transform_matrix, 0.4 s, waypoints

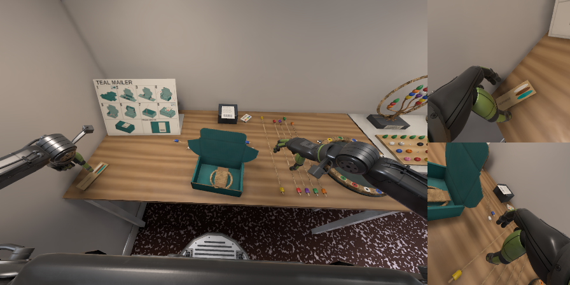R 421 -265 945, 15 8 -99, 86 49 17, 72, tips 14 3 124, 24 90 125, 6 90 125, -10 40 66, -22 39 59. L 384 564 898, 1 2 -100, -30 -95 -2, 74, tips 15 -2 124, 23 -91 125, 6 -91 125, -10 -40 66, -22 -39 60. Base. Head 2 50. Camera 98 3 1417, 64 2 -77, 4 -100 0
right matrix: -0.497 0.855 0.147 0.421 0.868 0.490 0.083 -0.265 -0.001 0.168 -0.986 0.945; gripper: 0.072; thumb: 0.014 0.003 0.124; index: 0.024 0.090 0.125; middle: 0.006 0.090 0.125; ring: -0.010 0.040 0.066; little: -0.022 0.039 0.059
left matrix: 0.953 -0.304 0.015 0.384 -0.304 -0.952 0.019 0.564 0.008 -0.022 -1.000 0.898; gripper: 0.074; thumb: 0.015 -0.002 0.124; index: 0.023 -0.091 0.125; middle: 0.006 -0.091 0.125; ring: -0.010 -0.040 0.066; little: -0.022 -0.039 0.060
base: 0.000 0.000 0.000
head: 0.036 0.874

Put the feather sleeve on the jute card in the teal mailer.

right matrix: -0.497 0.855 0.146 0.421 0.868 0.490 0.083 -0.265 0.000 0.168 -0.986 0.944; gripper: 0.073; thumb: 0.015 0.003 0.124
left matrix: 0.952 -0.304 0.020 0.388 -0.305 -0.952 0.015 0.577 0.015 -0.020 -1.000 0.823; index: 0.024 -0.092 0.126; ring: -0.010 -0.040 0.067; little: -0.021 -0.039 0.060
